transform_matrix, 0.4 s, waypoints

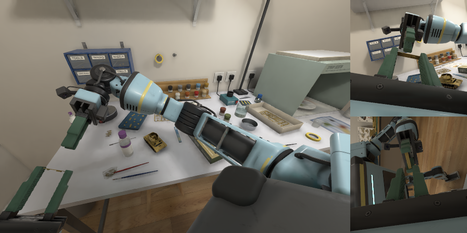R 533 -30 229, -55 71 -44, 61 -2 -80, 16. L 496 20 200, 55 -72 43, -58 -70 -42, 39. Base. Head -45 35. Camera 214 -62 448, 58 -58 -57, -71 -71 0
right matrix: 0.578 0.605 -0.547 0.533 0.699 -0.022 0.714 -0.030 0.420 -0.796 -0.436 0.229; gripper: 0.016
left matrix: -0.605 -0.578 0.547 0.496 0.019 -0.698 -0.715 0.020 0.796 -0.423 0.434 0.200; gripper: 0.039
base: 0.000 0.000 0.000
head: -0.785 0.610

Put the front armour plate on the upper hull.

right matrix: 0.578 0.605 -0.547 0.533 0.699 -0.022 0.715 -0.030 0.420 -0.796 -0.436 0.229
left matrix: -0.605 -0.578 0.548 0.496 0.018 -0.698 -0.716 0.020 0.796 -0.423 0.433 0.200; gripper: 0.037
base: -0.012 -0.047 -0.037
head: -0.783 0.611
